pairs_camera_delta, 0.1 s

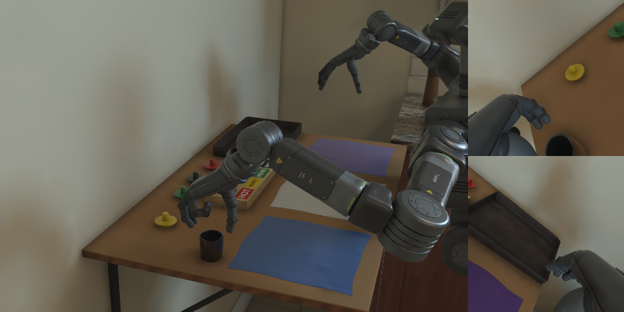R 330 -211 1792, -1 93 36, -94 -13 31, 96, tips 15 -12 123, 21 106 124, 4 106 125, -13 107 122, -28 104 102. L -47 137 1174, -1 93 36, 94 13 -31, 66, tips 15 -6 124, 23 -87 125, 7 -87 125, -10 -40 66, -21 -40 59. Base. Camera 1531, 1 -93 -36

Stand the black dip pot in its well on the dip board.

R: position x=+0 y=+0 z=+0 | L: position x=+0 y=+2 z=+1 thumb thumb_x=+0 thumb_y=+0 thumb_z=+0 index index_x=+0 index_y=+0 index_z=+0 middle middle_x=+0 middle_y=+0 middle_z=+0 ring ring_x=+0 ring_y=+0 ring_z=+0 little little_x=+0 little_y=+0 little_z=+0
